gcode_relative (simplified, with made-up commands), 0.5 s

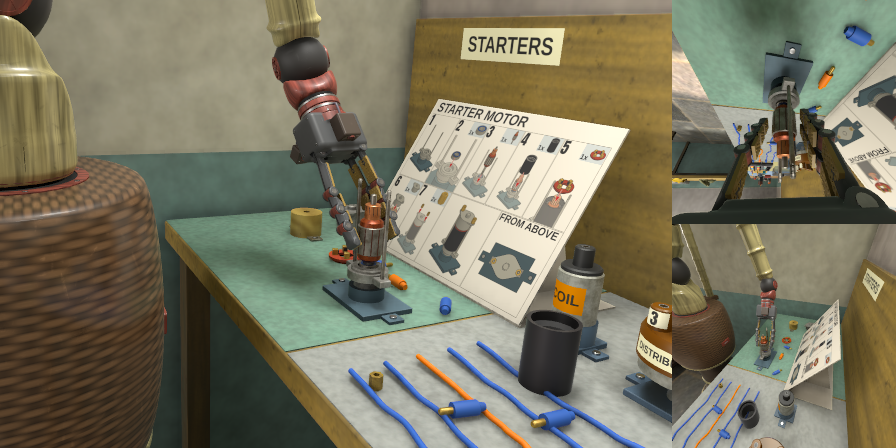R 483 -16 104, 14 -59 -79, 97 25 -1, 52. Camera 61 -741 347, 44 86 -27, 90 -44 6

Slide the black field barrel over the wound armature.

G91 G1 X-11.6 Y48.1 Z67.7 A-0.1 B-0.1 C0.1 S51.8
